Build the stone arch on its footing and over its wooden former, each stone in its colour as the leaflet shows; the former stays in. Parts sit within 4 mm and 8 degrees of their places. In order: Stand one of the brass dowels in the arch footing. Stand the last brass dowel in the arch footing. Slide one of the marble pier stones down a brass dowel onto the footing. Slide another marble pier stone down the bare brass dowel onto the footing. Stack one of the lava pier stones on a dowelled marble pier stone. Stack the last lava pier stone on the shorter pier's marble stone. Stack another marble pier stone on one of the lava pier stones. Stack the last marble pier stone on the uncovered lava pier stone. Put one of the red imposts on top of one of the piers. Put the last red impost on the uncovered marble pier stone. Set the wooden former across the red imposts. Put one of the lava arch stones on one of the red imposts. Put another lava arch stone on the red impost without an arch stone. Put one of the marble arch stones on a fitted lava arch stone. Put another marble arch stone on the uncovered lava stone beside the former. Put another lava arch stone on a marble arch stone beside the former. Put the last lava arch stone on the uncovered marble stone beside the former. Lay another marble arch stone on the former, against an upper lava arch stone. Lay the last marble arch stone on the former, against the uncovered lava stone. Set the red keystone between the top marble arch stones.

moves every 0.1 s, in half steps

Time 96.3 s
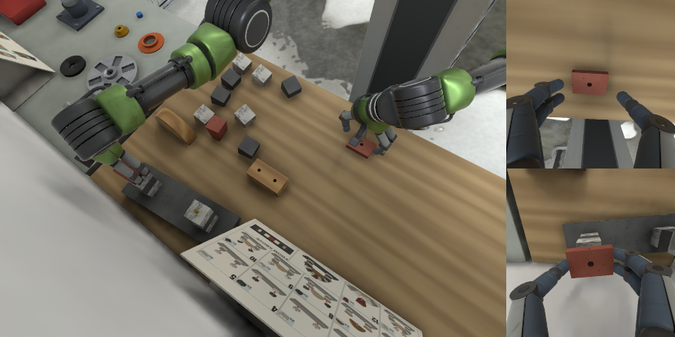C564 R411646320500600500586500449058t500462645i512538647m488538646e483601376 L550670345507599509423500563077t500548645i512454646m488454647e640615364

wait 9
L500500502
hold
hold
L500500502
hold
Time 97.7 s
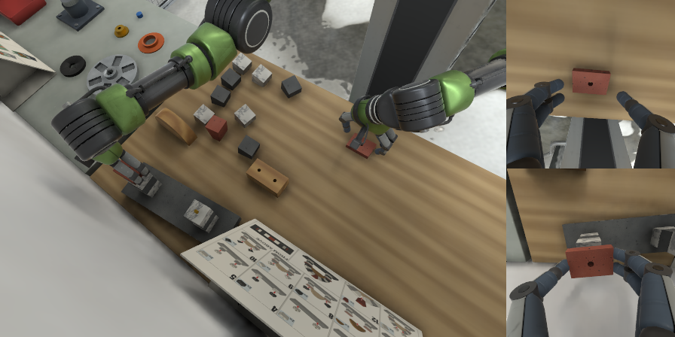C564 R411646320500600500586500449058t500462645i512538647m488538646e483601376 L551671345508599510422500562077t500548645i512454646m488454647e639615364

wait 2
R500506504498500500500
R498512506
R498514506498500498500
R500510504
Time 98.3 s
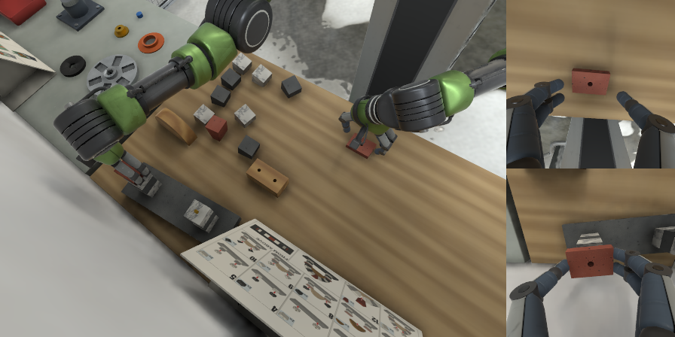C564 R411648321500600499586499449058t500462645i512537647m488538646e483601377 L551671345508599510422500562077t500548645i512454646m488454647e639615364

R502508502
R502506502
R502510502
R502510502
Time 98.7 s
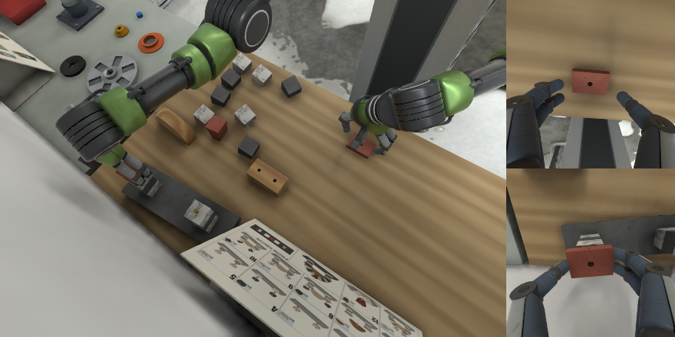C564 R411649321501600499586499449058t500462645i512537647m488538646e483601377 L551671345508599510422500562077t500548645i512454646m488454647e639615364

R502508502
hold
hold
hold
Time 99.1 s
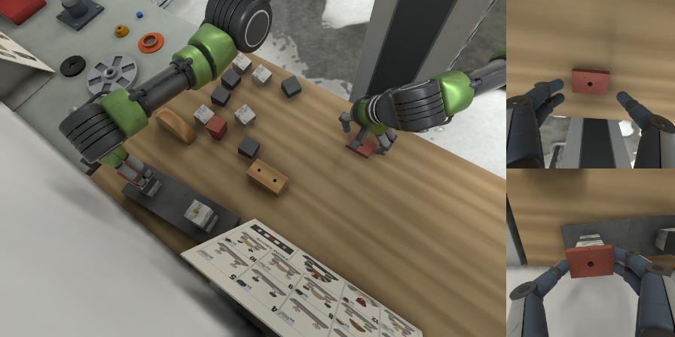C564 R411651321501600499586499449058t500462645i512537647m488538646e483601377 L551671345508599510422500562077t500548645i512454646m488454647e639615364

R502502500 L504522502
R502506498500502500500 L504544502t500496500i500505500m500504500
L504552500498498500500t500488500i500512500m500511500
Rt500517497i500485497m500485497 L502542500t500488500i500512500m500511500
